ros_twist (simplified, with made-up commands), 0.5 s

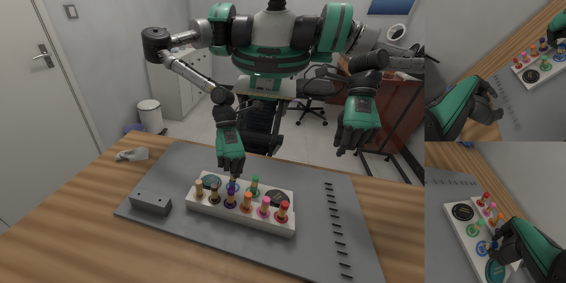R 516 -21 881, 0 0 -100, 87 49 0, 7, tips 14 31 124, 16 60 125, 7 45 62, -10 43 56, -22 42 51. L 427 243 972, -1 -1 -100, -100 -1 1, 15, tips 15 -26 125, 16 -68 126, 6 -43 74, -10 -40 66, -21 -39 60. Base. Camera 928 51 1292, -77 -26 -59, -32 95 0

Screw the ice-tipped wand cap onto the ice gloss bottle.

right_twist: {linear: {x: 0.002, y: 0.000, z: 0.001}, angular: {x: 0.01, y: -0.02, z: -1.84}}
right_gripper: {position: 0.000}
right_thumb: {thumb_x: 0.004, thumb_y: 0.001, thumb_z: -0.001}
right_index: {index_x: 0.000, index_y: 0.000, index_z: 0.000}
right_middle: {middle_x: 0.000, middle_y: 0.000, middle_z: 0.000}
right_ring: {ring_x: 0.000, ring_y: 0.000, ring_z: 0.000}
right_little: {little_x: 0.000, little_y: 0.000, little_z: 0.000}
left_twist: {linear: {x: 0.000, y: 0.000, z: 0.000}, angular: {x: 0.00, y: 0.00, z: 0.00}}
left_gripper: {position: 0.015}
left_thumb: {thumb_x: 0.000, thumb_y: 0.000, thumb_z: 0.000}
left_index: {index_x: 0.000, index_y: 0.000, index_z: 0.000}
left_middle: {middle_x: 0.000, middle_y: 0.000, middle_z: 0.000}
left_ring: {ring_x: 0.000, ring_y: 0.000, ring_z: 0.000}
left_little: {little_x: 0.000, little_y: 0.000, little_z: 0.000}
cmd_vel: {linear: {x: 0.000, y: 0.000}, angular: {z: 0.000}}
